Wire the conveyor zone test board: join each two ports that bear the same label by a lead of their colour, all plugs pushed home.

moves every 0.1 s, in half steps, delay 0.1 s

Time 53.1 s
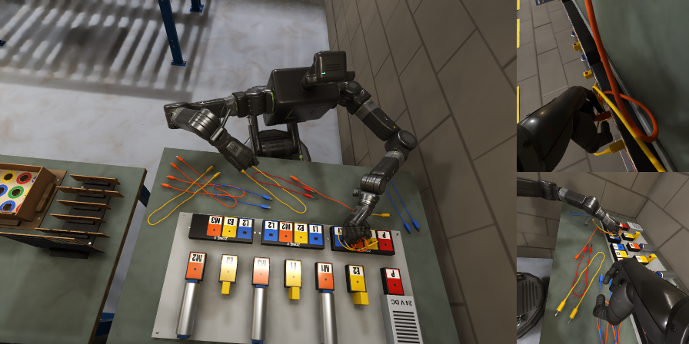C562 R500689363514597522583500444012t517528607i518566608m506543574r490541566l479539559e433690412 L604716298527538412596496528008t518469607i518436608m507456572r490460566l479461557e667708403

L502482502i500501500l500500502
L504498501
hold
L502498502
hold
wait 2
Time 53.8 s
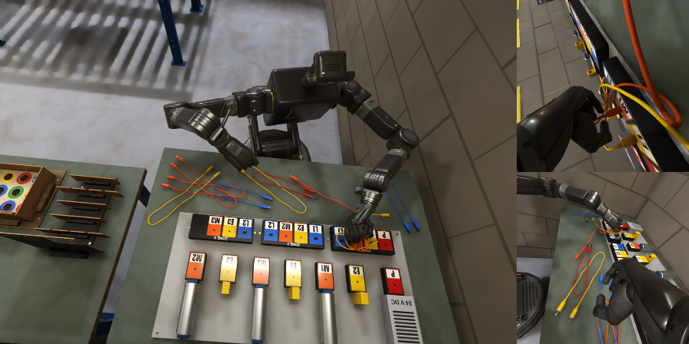C562 R499689363514597522583500444012t517528607i518566608m506543574r490541566l479539559e433690412 L604712298527538412596495528007t517469606i518437608m507456575r490460566l479461560e666704402

hold
L502502502
hold
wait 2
L500498498
L499498496
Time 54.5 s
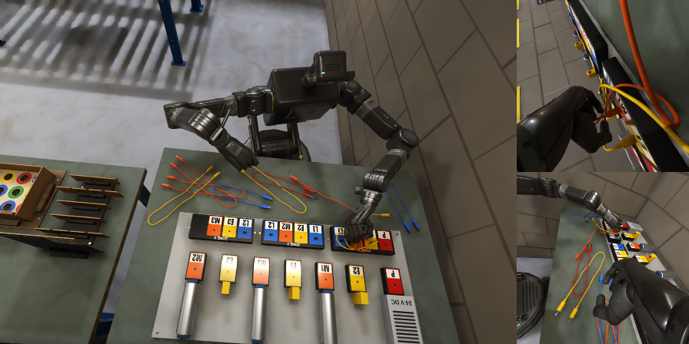C562 R499689363514597522583500444012t517528607i518566608m506543574r490541566l479539559e433690412 L604713298527538412596495528007t517469606i518437608m507456575r490460566l479461560e666704402

hold
hold
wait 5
Lt500496500i500505500
hold
Lt500496500i501505500
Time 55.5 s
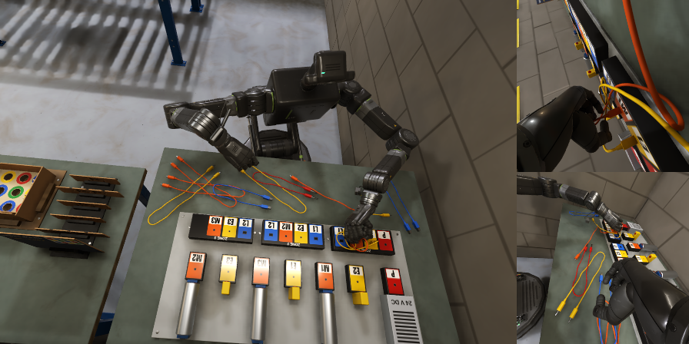C562 R499689363514597522583500444012t517528607i518566608m506543574r490541566l479539559e433690412 L604713297527538412596495528004t517467606i518439608m507456575r490460566l479461560e665704402

Li501505500
Lt500498500i501505500
Li500505500
Lt500498500i500505499
Lt500497500i500500499
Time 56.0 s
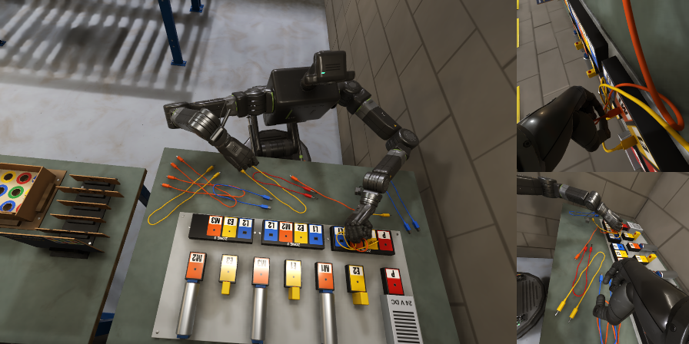C562 R499689363514597522583500444012t517528607i518566608m506543574r490541566l479539559e433690412 L604713297527538412596495528000t517464607i519446609m507456575r490460566l479461560e665704402

Lt500501499i500501499
Lt501491495i502510494m500500498r500500498l500500499
Lt502483488i504519487m500500497r500500497l501500497
Lt503477484i505522482m500500497r500500497
Lm500500497r500500497l501499497
